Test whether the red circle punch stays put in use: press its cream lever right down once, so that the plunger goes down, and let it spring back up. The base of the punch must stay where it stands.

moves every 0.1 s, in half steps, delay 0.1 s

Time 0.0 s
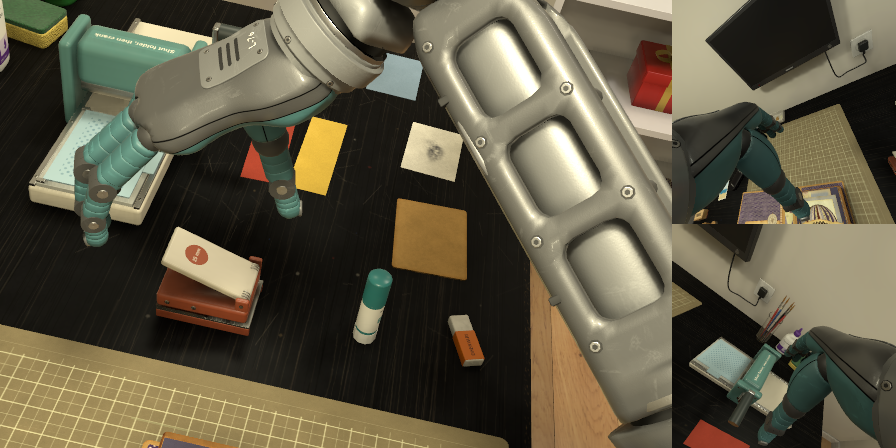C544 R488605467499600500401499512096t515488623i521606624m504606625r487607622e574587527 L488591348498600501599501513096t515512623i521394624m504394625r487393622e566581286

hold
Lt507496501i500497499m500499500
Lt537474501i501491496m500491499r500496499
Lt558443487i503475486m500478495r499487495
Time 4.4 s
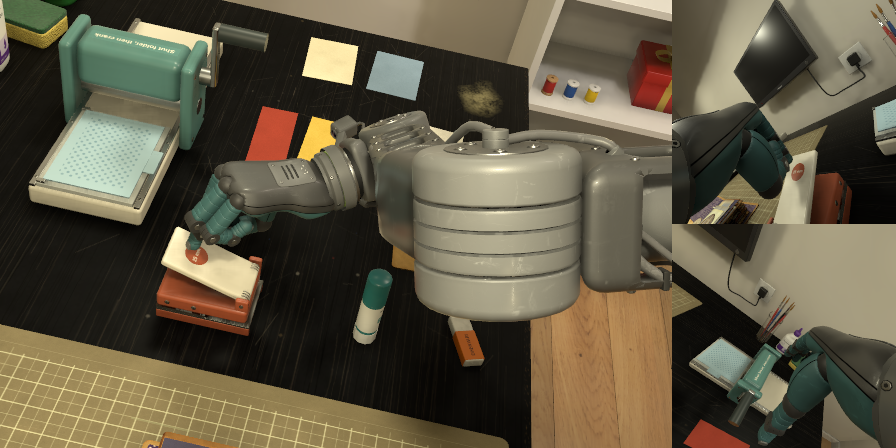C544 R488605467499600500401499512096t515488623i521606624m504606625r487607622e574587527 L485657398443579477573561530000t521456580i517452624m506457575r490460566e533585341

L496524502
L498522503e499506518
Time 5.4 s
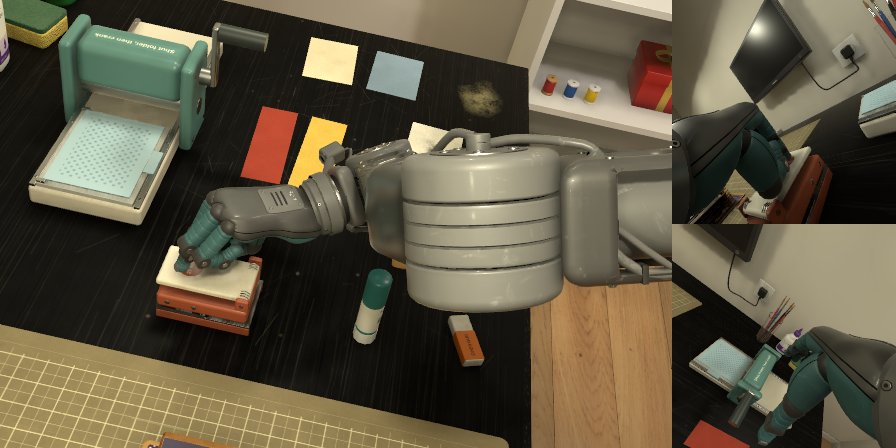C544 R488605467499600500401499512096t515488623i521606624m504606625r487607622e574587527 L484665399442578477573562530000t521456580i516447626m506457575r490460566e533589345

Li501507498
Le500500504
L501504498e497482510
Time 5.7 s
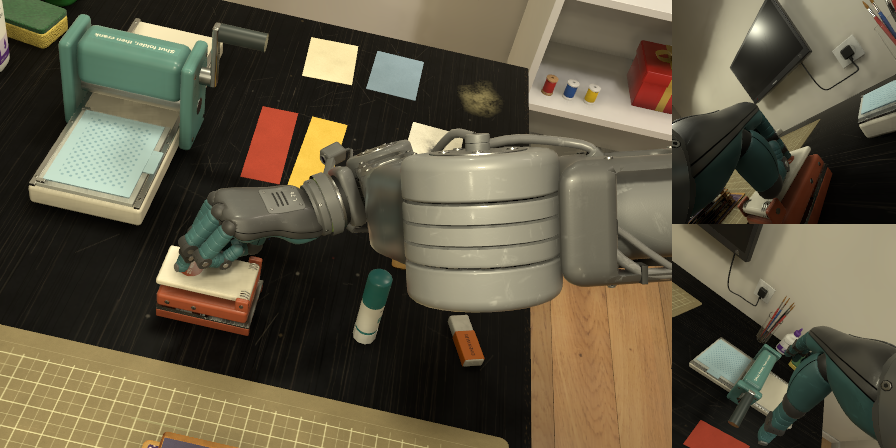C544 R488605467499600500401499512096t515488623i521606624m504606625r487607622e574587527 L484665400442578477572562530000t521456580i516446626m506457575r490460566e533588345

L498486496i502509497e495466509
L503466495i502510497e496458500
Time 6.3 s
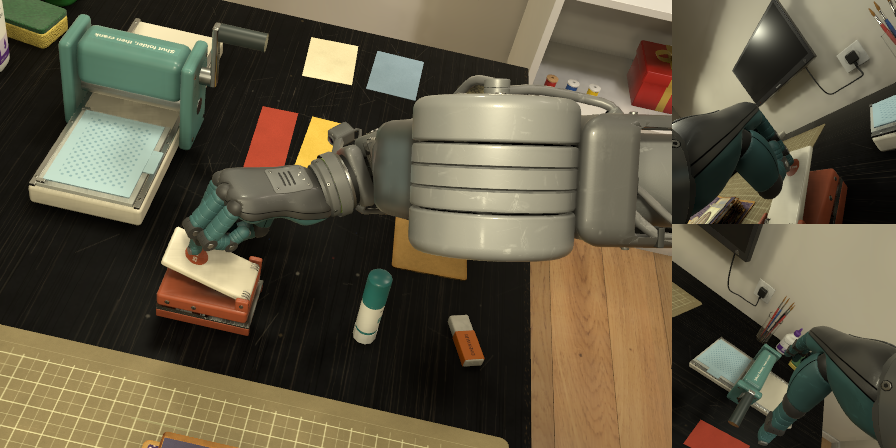C544 R488605467499600500401499512096t515488623i521606624m504606625r487607622e574587527 L487653399443579478573561530000t521456580i518458622m506457575r490460566e532573345

L539410509i499497501e507424504
L540408515i499496501e511412516
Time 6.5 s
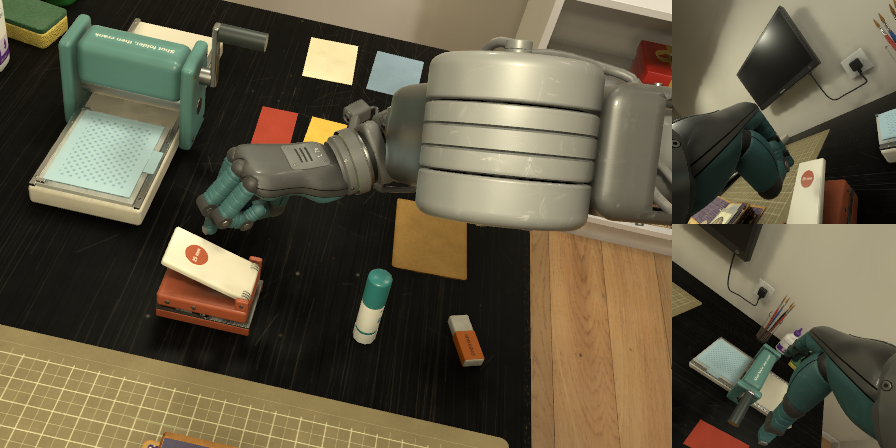C544 R488605467499600500401499512096t515488623i521606624m504606625r487607622e574587527 L491644399443579478574561530000t521456580i518456623m506457575r490460566e533565345

L539420521e513422524
L533438522e513440524
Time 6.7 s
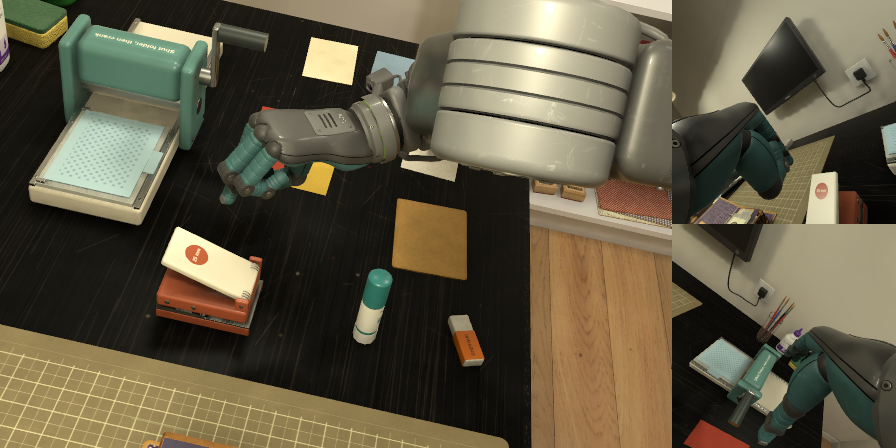C544 R488605467499600500401499512096t515488623i521606624m504606625r487607622e574587527 L495635401443579478574561529000t521457580i518455623m506457575r490460566e534556347

L525454517i499496501e514450527
L514474511e510464518
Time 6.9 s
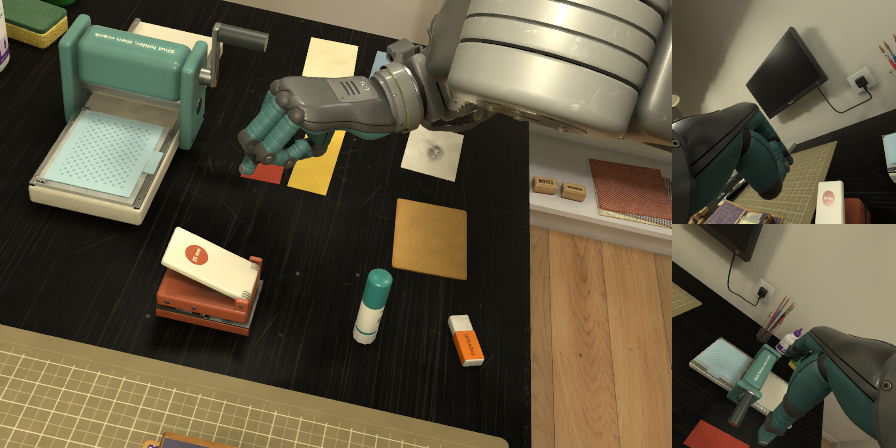C544 R488605467499600500401499512096t515488623i521606624m504606625r487607622e574587527 L498629403443579478574561529000t521457580i518455623m506457575r490460566e536551350

hold
L502500501i500498501
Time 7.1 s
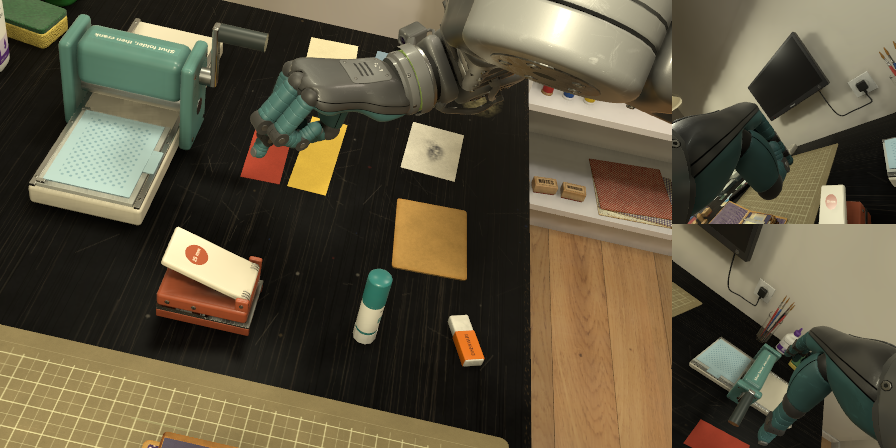C544 R488605467499600500401499512096t515488623i521606624m504606625r487607622e574587527 L500626404443579477574561529000t521457580i518455624m506457575r490460566e536549351

hold
hold
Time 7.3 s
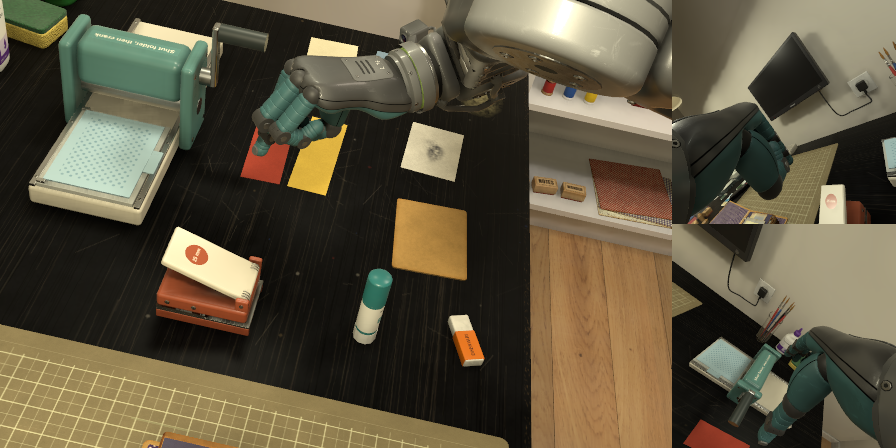C544 R488605467499600500401499512096t515488623i521606624m504606625r487607622e574587527 L500626404443579477574561529000t521457580i518454624m506457575r490460566e536549351

Lt500499504i499494502m500500501
Lt499502520i498478504m500499514r500501508
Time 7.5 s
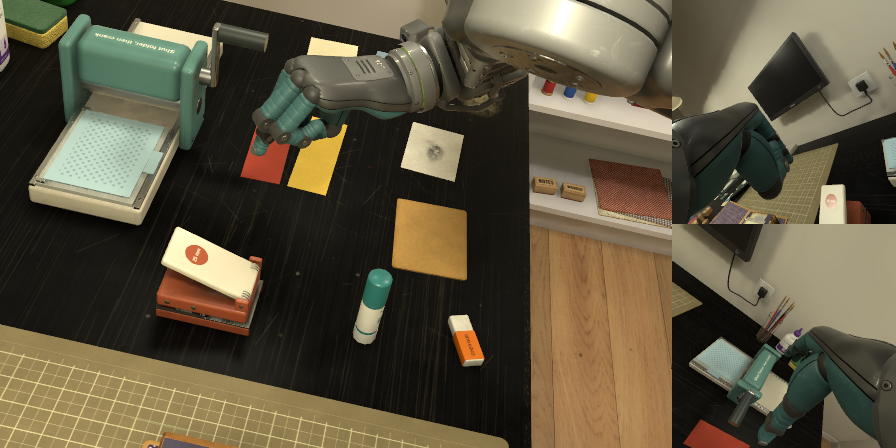C544 R488605467499600500401499512096t515488623i521606624m504606625r487607622e574587527 L500626404443579477574561529000t521456581i517452625m506457575r490460566e536549351

Lt497522540i500462504m498482538r499495531
Lt495546539i502454500m498450547r498465553
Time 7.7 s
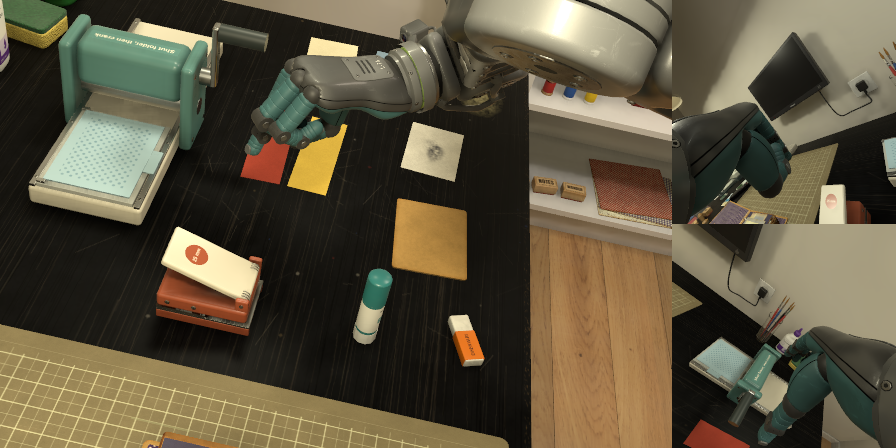C544 R488605467499600500401499512096t515488623i521606624m504606625r487607622e574587527 L500626404443579477574561529000t520459601i516435628m506456591r490461577e536549351

Lt496550523i504459496m498441534r496436546
Lt497536505i504476495m500453513r497439523
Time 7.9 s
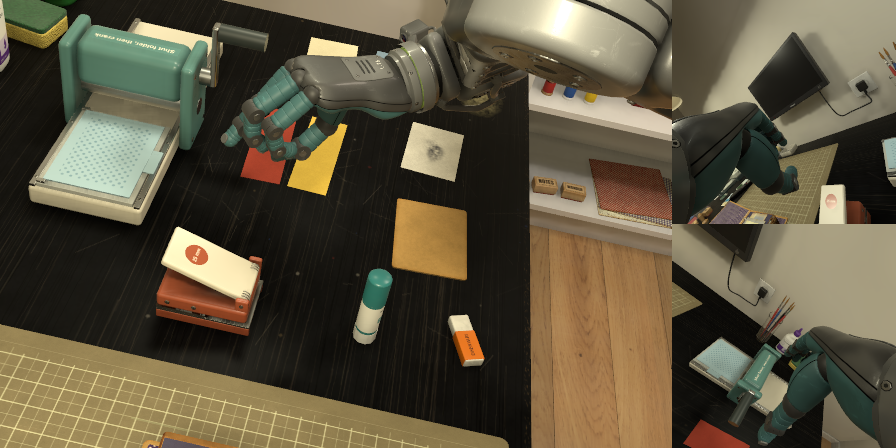C544 R488605467499600500401499512096t515488623i521606624m504606625r487607622e574587527 L500626404443579477574561529069t516494625i518405627m503416624r487431620e536549351

Lt499518498i503489497m501479501r501470504
Lm500493500r501487498
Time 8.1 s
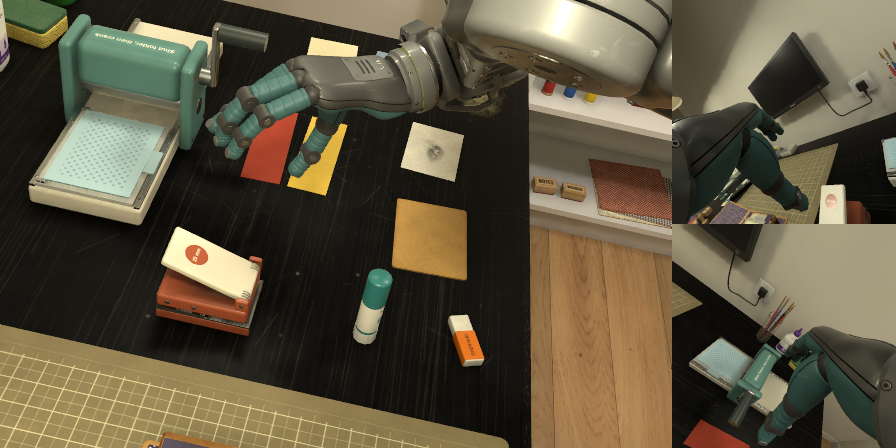C544 R488605467499600500401499512096t515488623i521606624m504606625r487607622e574587527 L500626404443579477574561529096t515509624i521395624m504396625r487398623e536549351

Lm500498500r501495499
hold
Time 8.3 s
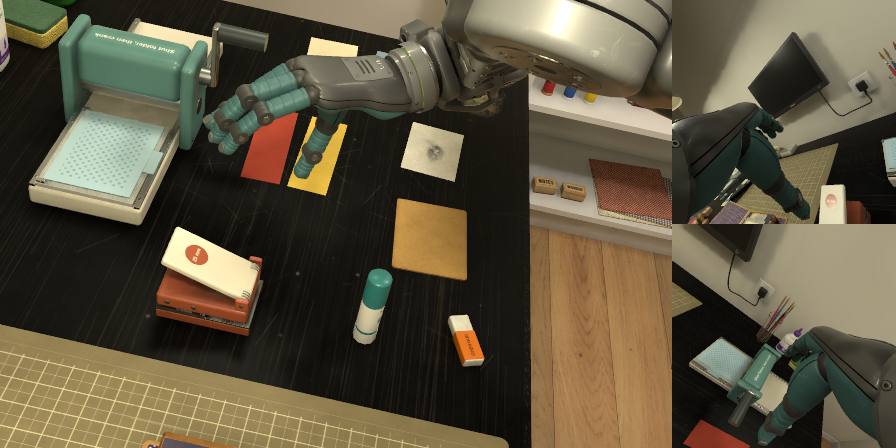C544 R488605467499600500401499512096t515488623i521606624m504606625r487607622e574587527 L500626404443579477574561529096t515512623i521394624m504394626r487395622e536549351

hold
hold
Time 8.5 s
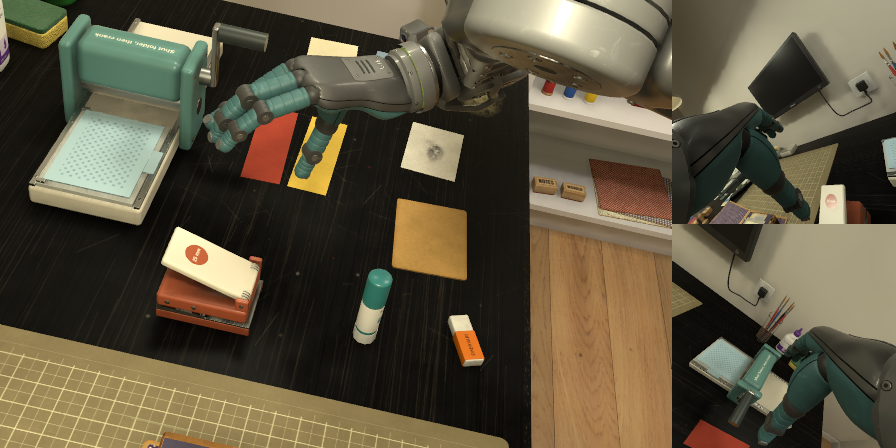C544 R488605467499600500401499512096t515488623i521606624m504606625r487607622e574587527 L500626404443579477574561529096t515512623i521394624m504394625r487393622e536549351

hold
hold
